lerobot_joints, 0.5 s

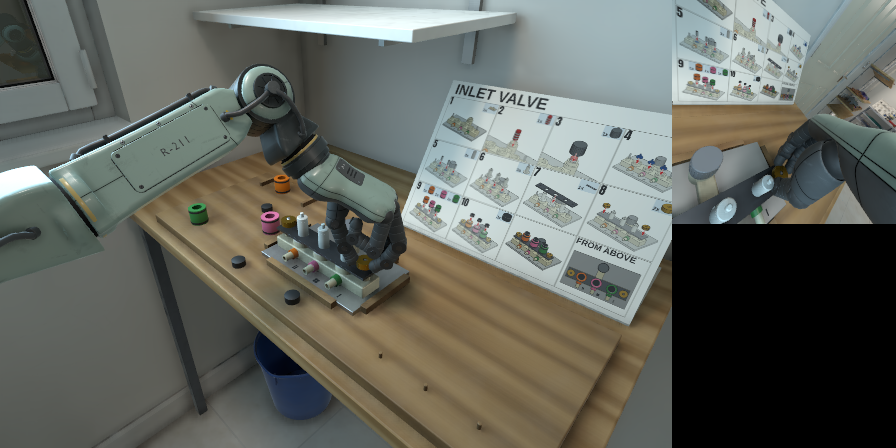R joints 51 3 100 -32 -82 56, 316 -440 92, 0 -2 -100, -30 -95 2, 16, tips 20 38 148, 31 73 150, 8 74 150, -13 52 67. Torso joints 784. Base. Camera -176 -351 448, 85 -8 -52, -11 -99 -2
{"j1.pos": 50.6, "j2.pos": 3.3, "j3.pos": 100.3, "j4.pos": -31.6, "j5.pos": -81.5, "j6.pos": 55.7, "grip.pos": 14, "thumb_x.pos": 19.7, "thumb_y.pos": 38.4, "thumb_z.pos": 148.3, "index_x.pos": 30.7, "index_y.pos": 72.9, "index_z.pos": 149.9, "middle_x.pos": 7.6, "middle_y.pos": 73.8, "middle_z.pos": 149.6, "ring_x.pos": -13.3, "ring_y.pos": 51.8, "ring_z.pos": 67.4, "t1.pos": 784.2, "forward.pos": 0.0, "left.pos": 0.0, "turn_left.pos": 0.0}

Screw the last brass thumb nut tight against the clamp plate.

{"j1.pos": 52.9, "j2.pos": 1.6, "j3.pos": 102.3, "j4.pos": -27.1, "j5.pos": -76.9, "j6.pos": 46.0, "grip.pos": 16, "thumb_x.pos": 19.6, "thumb_y.pos": 36.7, "thumb_z.pos": 148.4, "index_x.pos": 30.7, "index_y.pos": 74.3, "index_z.pos": 149.7, "middle_x.pos": 7.6, "middle_y.pos": 74.6, "middle_z.pos": 149.4, "ring_x.pos": -13.3, "ring_y.pos": 51.2, "ring_z.pos": 67.5, "t1.pos": 784.2, "forward.pos": -0.1, "left.pos": 0.0, "turn_left.pos": 0.0}
